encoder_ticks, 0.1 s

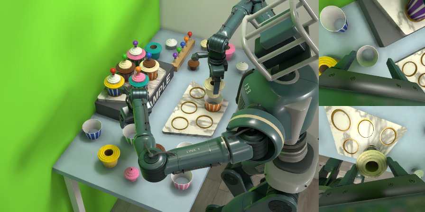R joints 102 52 -98 137 95 -86 55, 303 -165 149, 1 0 -100, 49 -87 1, 84. L joints 80 39 -84 98 76 -72 20, 529 119 104, 26 -21 -94, -63 -78 0, 91. Torso joints 365. Base. Camera -69 1121 1381, 30 -63 -72, -91 -42 -2
3205,2638,931,3610,3131,1074,2675,84,2958,2490,1095,3159,2910,1225,2278,91,365,0,0,2048

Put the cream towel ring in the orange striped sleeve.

3197,2634,925,3610,3119,1079,2680,81,2949,2493,1093,3145,2902,1235,2274,91,365,0,0,2048
